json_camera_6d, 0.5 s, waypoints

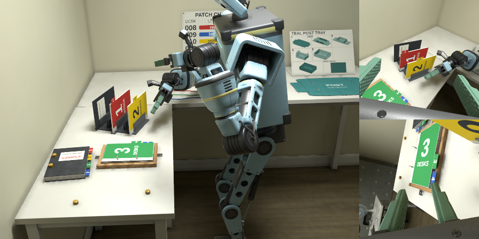R -115 -50 1761, -35 72 -60, -38 48 79, 36. L -30 -214 1395, -55 -3 83, 82 -22 53, 110. Base. Camera 1692, -2 -90 -43
{"right": {"position": [-0.115, -0.050, 1.761], "rotation": [-0.857, -0.504, -0.106, -0.379, 0.477, 0.793], "gripper": 0.036}, "left": {"position": [-0.030, -0.214, 1.395], "rotation": [-0.168, -0.975, -0.144, 0.818, -0.219, 0.531], "gripper": 0.110}, "base": [0.000, 0.000, 0.000]}

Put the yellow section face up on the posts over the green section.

{"right": {"position": [-0.135, -0.137, 1.818], "rotation": [-0.662, -0.427, -0.616, -0.724, 0.152, 0.673], "gripper": 0.032}, "left": {"position": [-0.030, -0.214, 1.394], "rotation": [-0.168, -0.975, -0.144, 0.818, -0.219, 0.532], "gripper": 0.110}, "base": [0.000, 0.000, 0.000]}
